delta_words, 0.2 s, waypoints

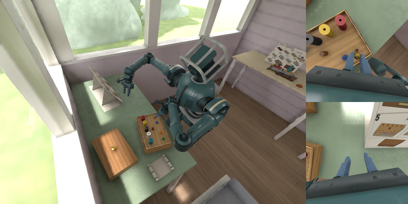R -170 795 894, -14 98 -16, -74 0 67, 40. L 102 835 707, -35 92 18, 45 0 89, 18. Base. Camera 949, 5 70 71, 100 -8 0

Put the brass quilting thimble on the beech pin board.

R right 0 L left 12 down 10 away 5 close 18 B500500500
